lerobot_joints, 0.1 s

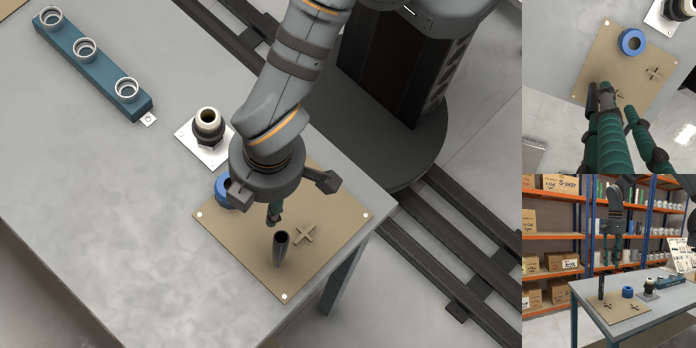R joints -27 12 28 108 -14 53 21, 538 163 181, -1 0 -100, -35 -94 0, 42. Torso joints 762. Camera 882 445 1404, -28 -24 -93, -70 71 3
{"j1.pos": -27.4, "j2.pos": 12.4, "j3.pos": 27.6, "j4.pos": 107.7, "j5.pos": -13.7, "j6.pos": 52.6, "j7.pos": 21.4, "grip.pos": 33, "t1.pos": 762.4}

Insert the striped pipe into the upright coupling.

{"j1.pos": -28.7, "j2.pos": 11.0, "j3.pos": 30.3, "j4.pos": 102.8, "j5.pos": -14.0, "j6.pos": 54.9, "j7.pos": 23.1, "grip.pos": 33, "t1.pos": 762.4}
